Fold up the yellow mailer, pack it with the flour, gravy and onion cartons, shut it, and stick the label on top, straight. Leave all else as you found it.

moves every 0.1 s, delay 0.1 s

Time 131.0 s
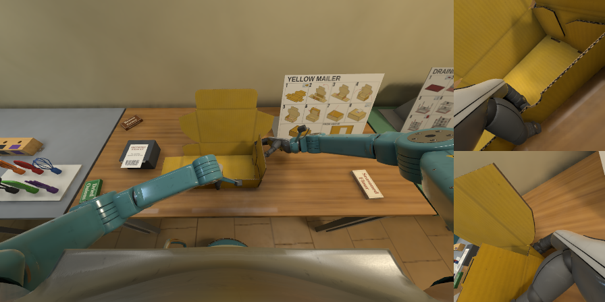C555 R529628340410517459472549582096t516491623i521606624m504609624e599562291 L490643309501596473500473404000t515463623i521451623m505451622e421598271 E500555

Rt500502500m500496501
hold
Rt499501500m500495502
Rm500494502 L499511497497500501500
Ri500499500
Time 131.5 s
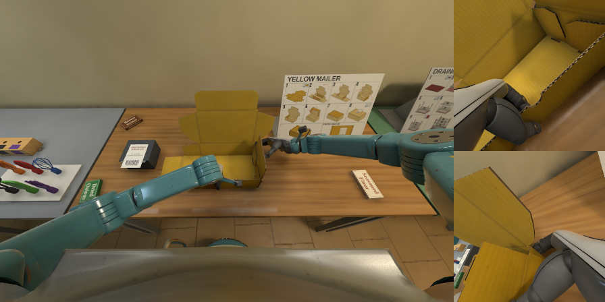C555 R529628340410516460472549582096t516492622i521606624m504609625e600562290 L490643309501596473500473404000t515463623i521451623m505451622e421598271 E500555

Rm500493502
hold
Rm500493502
Rm500493501
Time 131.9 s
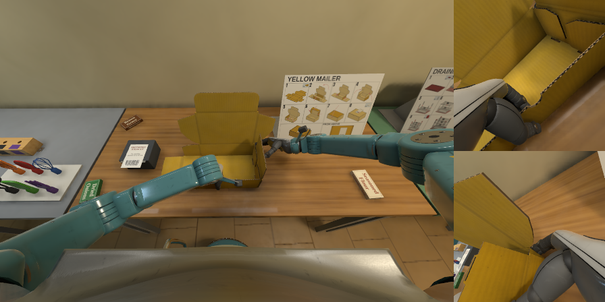C555 R529628340410516460472549582096t516492622i521603625m504608626e600562290 L490643309501596473500473404000t515463623i521451623m505451622e421598271 E500555

Ri500503499
hold
Ri501504499
R499501499500500500500m501493501
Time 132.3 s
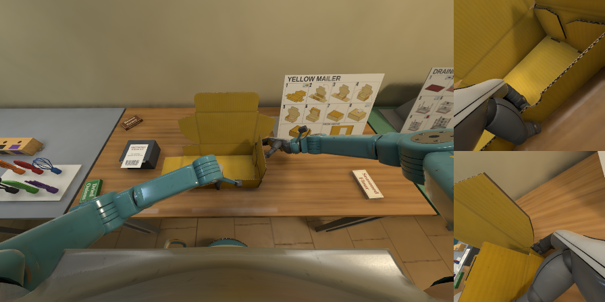C555 R529628340410517460472549582096t516492622i521605624m503608625e600562290 L490643309501596473500473404000t515463623i521451623m505451622e421598271 E500555

Ri500501500m501492501
hold
R498500500
Rm501491501
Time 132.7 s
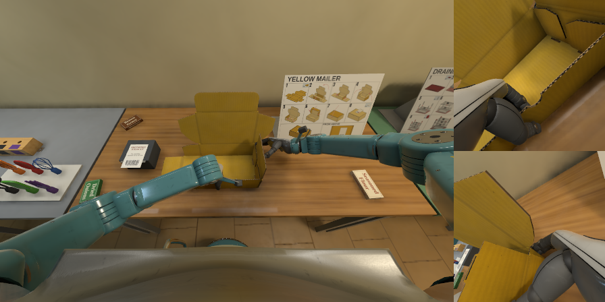C555 R529628340410517460472549583096t516492622i521605624m504608625e601562290 L490643309501596473500473404000t515463623i521451623m505451622e421598271 E500555

hold
hold
hold
hold
hold
hold
Rm500491501
Rt501501501
hold
hold
Rm501491501
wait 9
Rm501492502
hold
Rt500501500
hold
hold
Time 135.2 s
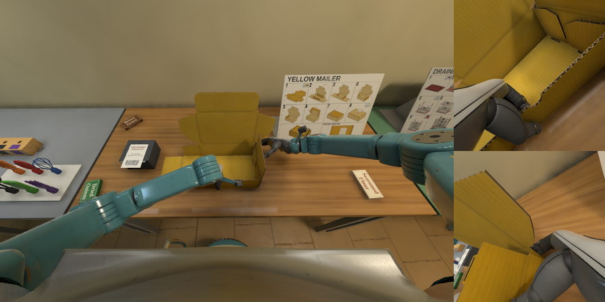C555 R529628340410517460473549583096t516492623i521605625m504606626e600562290 L490643309501596473500473404000t515463623i521451623m505451622e421598271 E500555

hold
hold
hold
hold
hold
Rm500492501
hold
hold
hold
hold
hold
hold
hold
Rm501492500
hold
hold
Rm501492501
hold
hold
Rm501492502
hold
hold
hold
hold
Rm500492501
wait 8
R499500499
R501501494500503500500m501492502
R502501489500507500500
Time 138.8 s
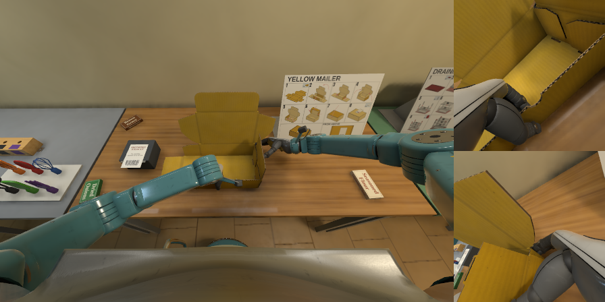C555 R529628340410517460472549583096t516492623i521605625m504606625e601562290 L490643309501596473500473404000t515463623i521451623m505451622e421598271 E500555

R499500488501511498500t501500500
R493500491503515496500
R490502493505516495500m500491501
R490504493508513493500
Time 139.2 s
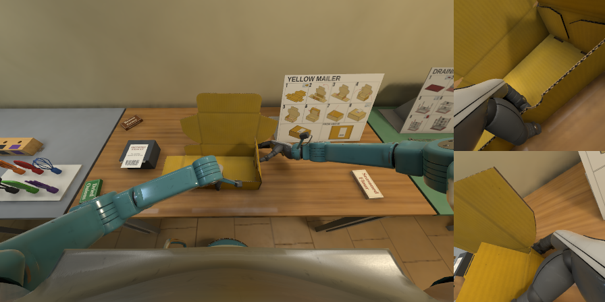C555 R529628337405522478491546588096t516492623i521605624m504606626e611562281 L490643308501596473500473404000t515464624i521452623m505451622e421599271 E500555

R492507494508508489500
R494509496507503486500t498502500
R495510498505498484500t496502500
R497511498504495483500t495502500m500495500
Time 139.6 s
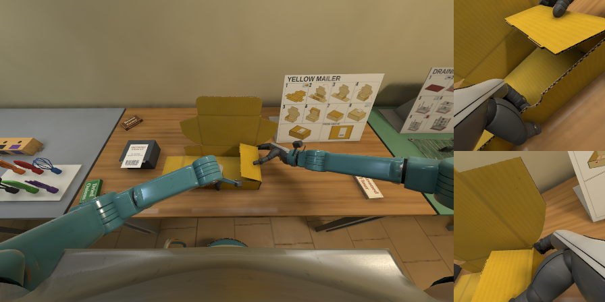C555 R527631336408539490505537593096t520491623i521606624m505604626e613563278 L490643309501596472500472404000t515464624i521452623m505451622e421599271 E500555

R499513498504494483500t493501500m499496500
R500513498505493484500t491502500m498498500
R500512498503495489500t488502500
Rm498500500
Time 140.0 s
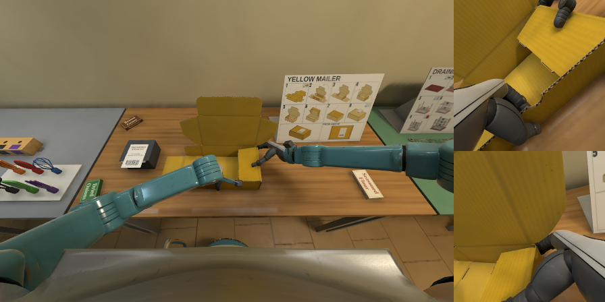C555 R527633336420558485504530595096t524491622i521606624m505602626e610556285 L490643309501596472500472404000t515464624i521452623m505451622e422599271 E500555

Rt485502500
Rt483503500m499501500
Rt482503499m500501499
Rt481503499m500502500
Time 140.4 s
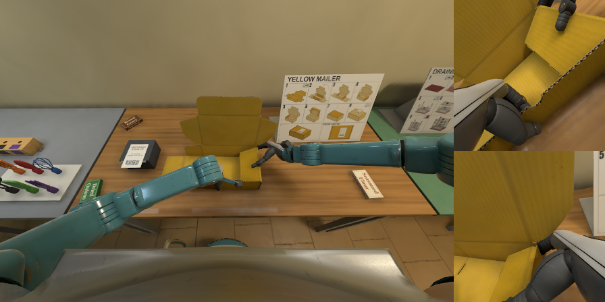C555 R527634336421559484504531595096t523491622i521606624m503603626e610556286 L490643309501596472500472404000t515464624i521452623m505451622e422599271 E500555

Rt481503499m500502500
Rt481503499m501502500
Rt481503498
Rt480504498i501499500
